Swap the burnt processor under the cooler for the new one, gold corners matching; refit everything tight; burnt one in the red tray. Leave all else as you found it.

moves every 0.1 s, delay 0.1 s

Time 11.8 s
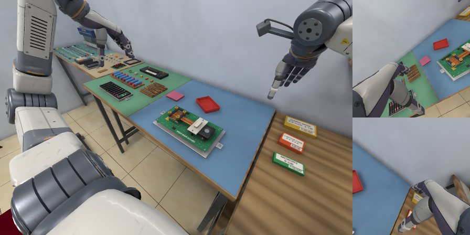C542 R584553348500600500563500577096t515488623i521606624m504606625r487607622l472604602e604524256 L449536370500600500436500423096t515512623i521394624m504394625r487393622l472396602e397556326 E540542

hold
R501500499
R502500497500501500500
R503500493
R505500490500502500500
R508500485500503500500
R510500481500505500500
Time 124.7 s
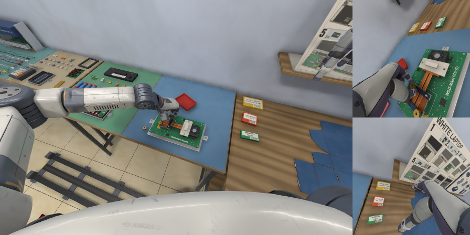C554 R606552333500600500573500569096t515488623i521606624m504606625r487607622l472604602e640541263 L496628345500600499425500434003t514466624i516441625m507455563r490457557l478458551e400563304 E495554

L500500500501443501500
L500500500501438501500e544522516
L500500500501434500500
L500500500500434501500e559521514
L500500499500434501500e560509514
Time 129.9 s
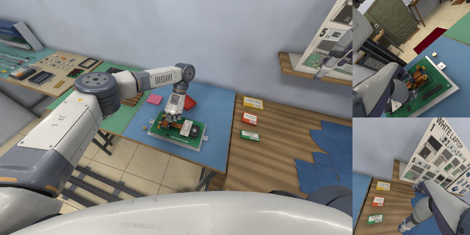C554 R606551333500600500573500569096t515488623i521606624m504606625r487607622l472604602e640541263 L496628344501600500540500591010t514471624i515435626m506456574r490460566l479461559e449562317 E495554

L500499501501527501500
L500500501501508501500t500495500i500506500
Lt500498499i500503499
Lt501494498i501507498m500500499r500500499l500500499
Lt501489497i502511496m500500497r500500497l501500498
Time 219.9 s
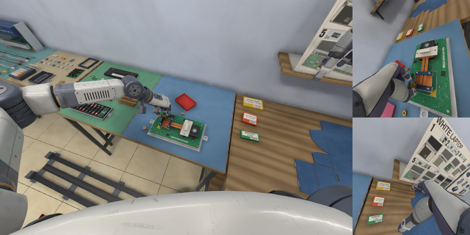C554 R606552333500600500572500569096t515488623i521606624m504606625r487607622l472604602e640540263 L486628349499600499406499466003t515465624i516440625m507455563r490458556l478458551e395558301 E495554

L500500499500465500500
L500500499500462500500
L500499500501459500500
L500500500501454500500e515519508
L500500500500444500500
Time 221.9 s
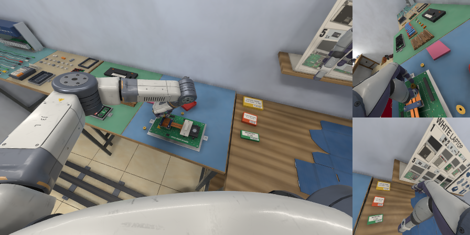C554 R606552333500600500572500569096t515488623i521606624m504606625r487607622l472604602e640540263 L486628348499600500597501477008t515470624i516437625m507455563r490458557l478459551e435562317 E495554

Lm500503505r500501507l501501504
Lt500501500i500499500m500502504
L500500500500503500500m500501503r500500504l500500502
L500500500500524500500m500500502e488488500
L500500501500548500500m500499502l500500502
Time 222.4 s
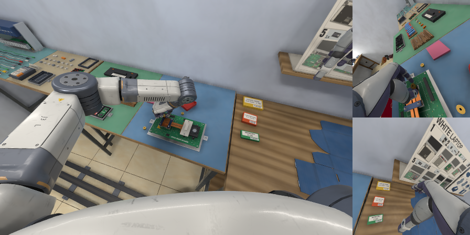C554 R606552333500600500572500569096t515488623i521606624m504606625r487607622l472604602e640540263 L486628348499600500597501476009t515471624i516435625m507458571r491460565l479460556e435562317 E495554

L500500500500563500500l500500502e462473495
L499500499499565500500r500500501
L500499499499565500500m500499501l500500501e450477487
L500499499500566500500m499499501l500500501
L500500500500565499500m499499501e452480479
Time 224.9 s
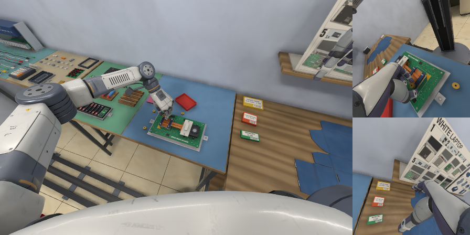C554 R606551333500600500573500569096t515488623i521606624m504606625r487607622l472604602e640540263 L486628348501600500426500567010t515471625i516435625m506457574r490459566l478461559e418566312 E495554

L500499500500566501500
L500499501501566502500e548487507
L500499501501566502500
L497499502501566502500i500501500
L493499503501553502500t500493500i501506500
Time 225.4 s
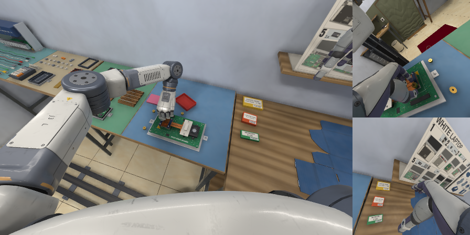C554 R605552333500600500573500569096t515488623i521606624m504606625r487607622l472604602e639540263 L487628348502600500538500592011t515471625i515433626m506457574r490459566l478461559e442561317 E495554

L489500505502529502500
L494501503t500493500i500506500
Lt500498499i500506500
L502499500500500501500t502497499i501506500
Lt502494498i500503499
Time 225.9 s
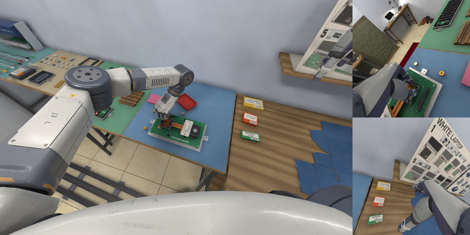C554 R606552333500600500572500569096t515488623i521606624m504606625r487607622l472604602e640540262 L486628348500600500577500564004t513468625i516441626m506457574r490459566l478461559e445558317 E495554

L500500500t501490498i501507498m500500499r500500499
Lt501487497i502511496m500500497r500500497l501500498
Lt501485496i502513495
Li502513495m500500497r499500497l501500497
L500500500500487500500m500500497r499500497
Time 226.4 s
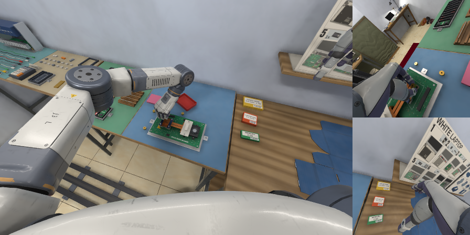C554 R606552333500600500573500569096t515488623i521606624m504606625r487607622l472604602e640540263 L486628348500600500577500564002t514466625i516442626m506457572r491459564l479461558e445558318 E495554

L500500500501463500500m500500497r500500497l500500498
L500500500501443500500m500500497r500500497l500500498e486512498
L500500500500436500500
L500501500500434499500t503486496m500500497r500499497l500499498e465510497
L500501500500435499500
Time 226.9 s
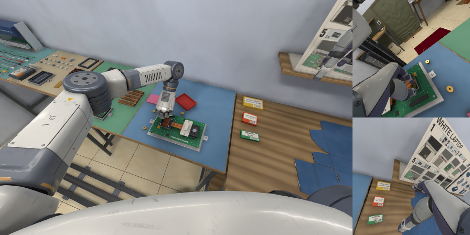C554 R606552333500600500572500569096t515488623i521606624m504606625r487607622l472604602e640540263 L486628348499600501523500597002t513466625i516442626m506456568r490460560l479460554e441562317 E495554

L500501500501434500500m500500497r500499498l500499498
L499501501500434500500e439507483
L499501501500434499500m500499498r500499498l500499498
L499500501501434499500e439497475
L499500500501439499500
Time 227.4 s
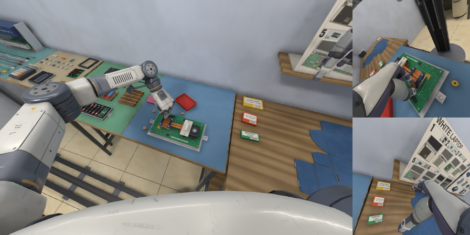C554 R606552333500600500572500569096t515488623i521606624m504606625r487607622l472604602e640540263 L486628348499600500422499563002t513465625i516441626m506456564r490458557l478459552e414566310 E495554

L499500500501447499500e460480481
L499500500501454500500
L499500501501459500500
L499500500501464500500e489474495
L499500500501467500500e497470500
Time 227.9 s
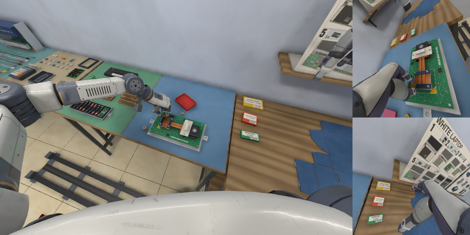C554 R606552333500600500573500569096t515488623i521606624m504606625r487607622l472604602e640540263 L486628348499600499402499480002t514465625i516441626m506455564r490458556l478458551e397558302 E495554

L499500500500469500500
L500500500500469500500
L500500499500465500500
L499500500500462500500
L499500500500459500500
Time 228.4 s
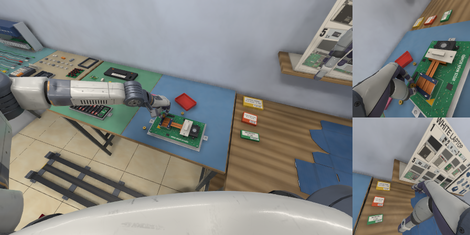C554 R606551333500600500573500569096t515488623i521606624m504606625r487607622l472604602e640540263 L486628348499600500427499431002t514465625i516441626m506455564r490458556l478458551e396551302 E495554

L500500500500451500500t501488496m500500499r499499500e520520511
L500500500501441501500
L500500501501435501500e544520522
L500500501500434500500
L499500500500434500500e553520518
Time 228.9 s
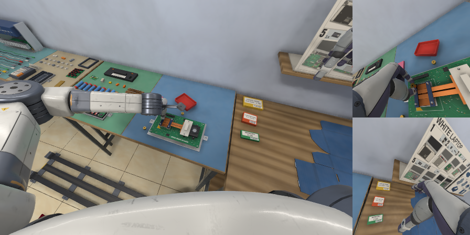C554 R606551333500600500572500569096t515488623i521606624m504606625r487607622l472604602e640540263 L486628349500600500507500400002t513465625i516441626m506455563r490457556l478458551e407562308 E495554

L499500499500434501500e555508517
L500500499499434501500e556488517
L500500500500437501500t502489497i502511496e552473515
L500499499500457501500t501496499i501504499e534477509
L500499499500481501500t500501500i500499500
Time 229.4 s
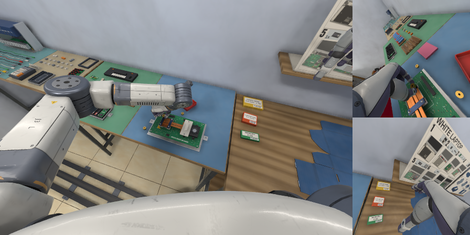C554 R606552333500600500572500569096t515488623i521606624m504606625r487607622l472604602e640540263 L486628349500600500592500461002t513466625i516441626m506455563r490457556l478458551e432562316 E495554

Lt500503500i499497500
L499500500t500505500i499496500
Lt501506499i499495499m500499503r500501502l500501501
Lt502503500m500500505r500502506l501502505
Li500499500m500503506r500501504l501501504
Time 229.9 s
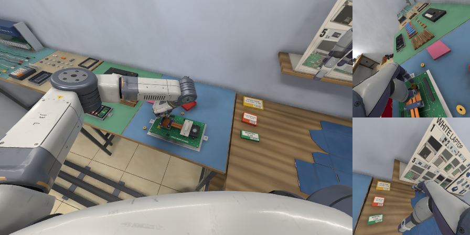C554 R606551333500600500573500569096t515488623i521606624m504606625r487607622l472604602e640540263 L486628348499600500597501477010t513471625i515436626m506455564r490457556l478459551e436559317 E495554

Lt501499500m500501506l500501503
Lm500499504r501502504l501502503
Lm500499504
Lr500501503l501501502
Lr500500502
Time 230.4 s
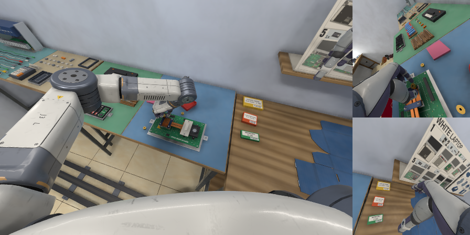C554 R606551333500600500572500569096t515488623i521606624m504606625r487607622l472604602e640540263 L486628348500600500597500477011t515471624i515435626m506456572r491461564l479462557e436559317 E495554

Lm500500501l500499501
L500500500500511500500r500499501
L500500501500534500500l500499501
L500500500500555500500e467478496
L500500499500564500500l500500501e459474493
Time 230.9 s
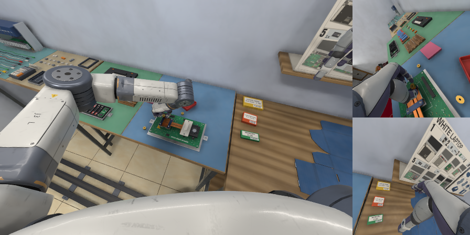C554 R606552333500600500572500569096t515488623i521606624m504606625r487607622l472604602e640540263 L486628349499600500587500451010t515471624i515435626m507456574r490460566l479461559e433558317 E495554

L500499499500565500500e454472489
L500500499500566500500
L500500500499566500500e450480481
L500500500499566500500
L499499500500562499500e466479481
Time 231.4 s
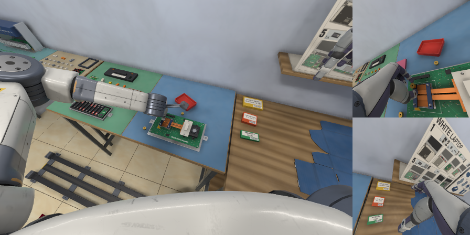C554 R606552333500600500572500569096t515488623i521606624m504606625r487607622l472604602e640541262 L486629348498600499494499400010t515471624i515435626m507456574r490460566l479461560e412547311 E495554

L499500499500555499500
L500500500499548499500e499466494
L501499501499539499500
L500499503500526498500
L500499502500516499500
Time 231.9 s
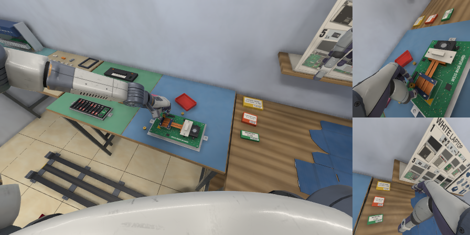C554 R606552333500600500573500569096t515488623i521606624m504606625r487607622l472604602e640540263 L486628348499600500422499438010t515471624i515435626m507456574r490460566l479461560e405533306 E495554

L499499502500511500500e519481503
L500499502501511500500e503499501
L500501501500512500500e482521498
L500501500500513500500
L499500500500513500500
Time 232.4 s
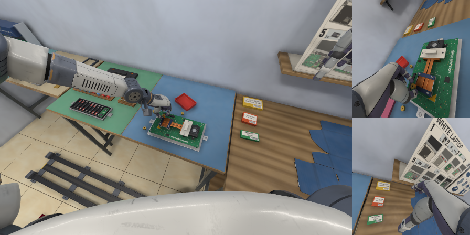C554 R606552333500600500572500569096t515488623i521606624m504606625r487607622l472604602e640540263 L486628349499600500410499455010t515471624i515435626m507456574r490460566l479461560e409527307 E495554

L500500500500512500500e478536495
L500500500500512500500
L500501500500513500500e489532497
Re500500500 L500500500500524500500e491544497
L500501500500536500500e498558498
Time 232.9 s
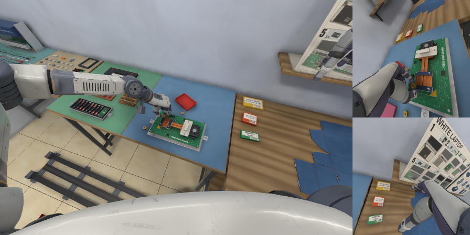C554 R606552333500600500573500569096t515488623i521606624m504606625r487607622l472604602e640540263 L486628349499600500403499477010t515471624i515435626m507456574r490460566l479461560e400544305 E495554

L498501500499547500500
L499501500499556500500
L501499500500562500500
L502499500500565500500e558505524
L502499500500567501500
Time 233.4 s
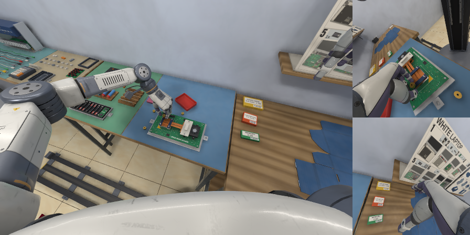C554 R606551333500600500573500569096t515488623i521606624m504606625r487607622l472604602e640540263 L486628348500600500420500560010t515471624i515435626m507456574r490460566l479461560e410563309 E495554

L501499500500567501500e565490519
L501500500500567501500
L500499501501566501500e552486509
L500499501501567502500
L498499501501566502500
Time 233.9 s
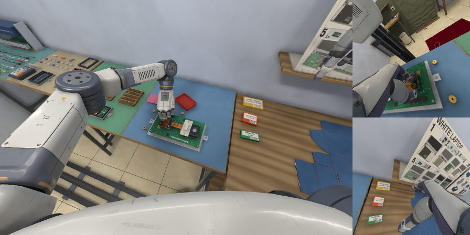C554 R605551333500600500573500569096t515488623i521606624m504606625r487607622l472604602e640540263 L487628348502600500519500598011t515471624i515434626m507456574r490460566l479461560e438561317 E495554

L495499502501561502500t500495500i501508499e514497501
L491499504501539502500e502500500
L492501505501517501500t500495500i501506500
Lt500498500i500499500
L501499501t502494498i500503499
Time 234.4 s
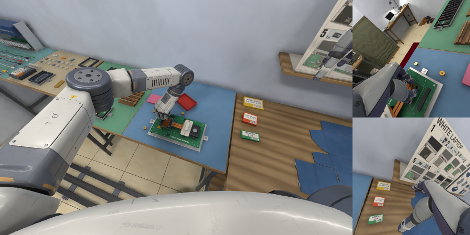C554 R606551333500600500572500569096t515488623i521606624m504606625r487607622l472604602e641540262 L486628348500600499577500564005t514469625i516441626m507456574r490460566l479461560e446559317 E495554

Lt502491497i501507497m500500497r500500497l501500498
L500499499500494500500t501495498i501506498
L500500499500473500500t500496499m500500497r500500497l501500497
L500500500501450500500i501504499m500500497r500500497
L500500500501437500500m500500497l500500498e479512497
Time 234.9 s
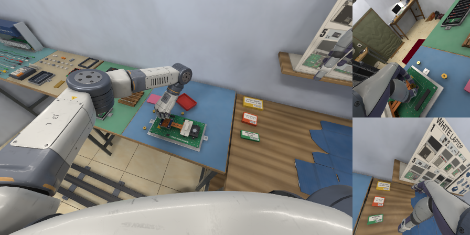C554 R606551333500600500573500569096t515488623i521606624m504606625r487607622l472604602e640540263 L486628348500600500561500579004t515468624i516441625m507456571r490460562l479461557e445560317 E495554

L500499500500434500500t500494499i500505499m500500497r500499498l500499498
L500500500500435499500t501496499
L500500500500434499500r499499499l500499499e446511489
L499500500501434500500t501495498i501506498m500500499r499499498l500499499
L499500501500435500500t501493498i501507497m500500498l500499498e438502480
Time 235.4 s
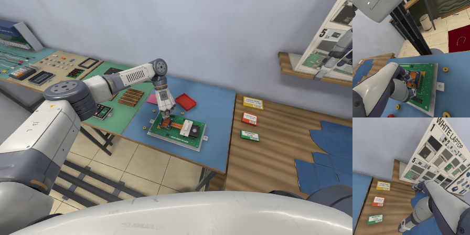C554 R606552333500600500572500569096t515488623i521606624m504606625r487607622l472604602e640540263 L486628348499600500455500589003t514467624i516441625m507456567r490459560l479460554e428567315 E495554

L499500501501435499500t502492498i502508497m500500497r500499498
L499500501501436499500t502492498i501510497m500500497r500499498l500499498
L499499500501442499500t502491498i502511497r500499498e453487477
L499499500501450499500m500499499
L499500500501455500500i502511496l500500499e477476489
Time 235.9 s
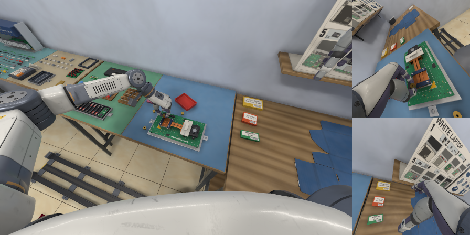C554 R606551333500600500572500569096t515488623i521606624m504606625r487607622l472604602e640540263 L486628349499600500400499506002t514466624i516440625m507456564r490457557l478458552e402566304 E495554

L500500500501459500500m500500499e486474494
L499500500501464500500e494471499
L499500499501466500500t502492498i501510497
L499500499500465500500t502494498i500507498
L500500499500462500500t502493498i501509497
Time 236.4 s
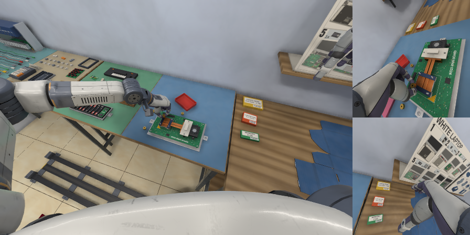C554 R606552333500600500573500569096t515488623i521606624m504606625r487607622l472604602e640540263 L486628348499600500417499444002t514466624i517441625m507455563r490457556l478458551e395554301 E495554

L500500500500459500500t502492497i501511496
L500500500500456500500i502512496
L500500500500447500500
L500500500501439500500e535521518
L500499500501435501500i501511496
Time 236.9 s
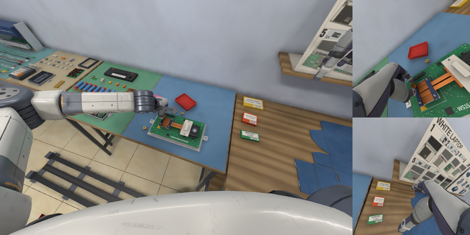C554 R606552333500600500573500569096t515488623i521606624m504606625r487607622l472604602e640540263 L486628349500600499480499402003t514466624i517441625m507455563r490457556l478458551e399563303 E495554

L500499500500434501500e554520521
L501500500500434501500e557517519
L501500499500434501500e557498519
L501500499499434501500t503489497i501509497e555477519
L500499499499441501500t502493498i501506498e546470515
